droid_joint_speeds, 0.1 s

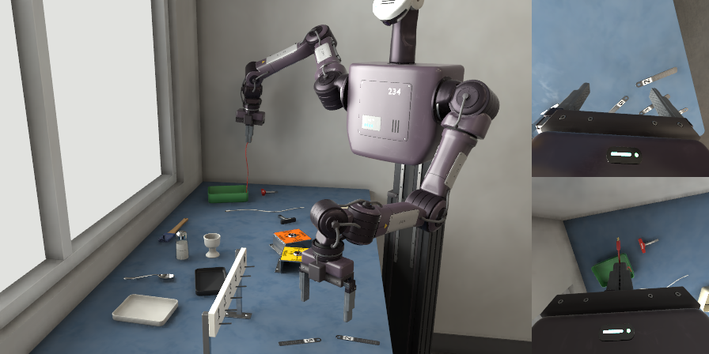R joints 49 144 -93 94 -53 23 17, -13 -714 231, -2 -14 -99, -54 84 -11, 0. L joints 23 -8 1 80 -31 -105 32, 548 139 59, 0 0 -100, 0 100 0, 110. Torso joints 754. Base. Camera 1324 727 634, -68 -68 -28, -71 71 0

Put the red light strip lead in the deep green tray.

[0.03, -0.05, -0.06, -0.05, 0.04, -0.02, -0.01, 1.00, -0.02, 0.00, 0.01, 0.02, -0.01, 0.00, -0.01, 0.00, 0.003, 0.000, 0.000, 0.00]
